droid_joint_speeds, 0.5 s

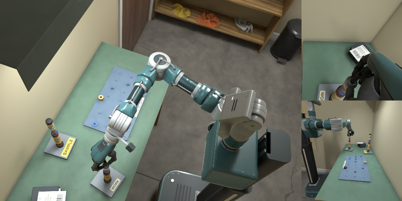R joints 93 26 -88 104 82 -55 40, 486 128 216, -18 16 -97, 69 72 -1, 11, tips 17 28 106, 18 66 107, 6 43 68, -10 41 61, -21 40 55. Torso joints 652. Camera 335 460 1332, 3 -52 -85, -97 -22 10

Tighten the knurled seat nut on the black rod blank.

[0.08, -0.39, -0.04, 0.20, -0.75, -1.15, 2.24, 1.00, 0.002, 0.008, -0.004, 0.001, -0.010, -0.003, 0.000, 0.002, -0.007, 0.000, 0.002, -0.007, -0.001, 0.003, -0.007, -0.003]
